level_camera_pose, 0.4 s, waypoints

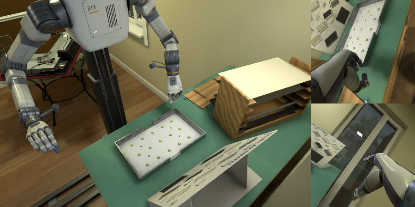R -399 591 418, 56 57 -60, 39 -82 -42, 96, tips 15 -12 123, 21 106 124, 4 106 125, -13 107 122, -28 104 102. L 54 694 790, 7 98 17, 2 -17 99, 10, tips 17 -29 107, 18 -64 108, 6 -43 75, -10 -40 66, -22 -39 60. Base. Camera 763, -3 68 74, 100 5 0
R400648355556557440539418458096t500500500i500500500m500500500r500500500l500500500 L514673448507598517502483599010t500500500i500500500m500500500r500500500l500500500 B500500500

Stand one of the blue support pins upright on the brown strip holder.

L528668461500600508456492589010m500499500l501500500
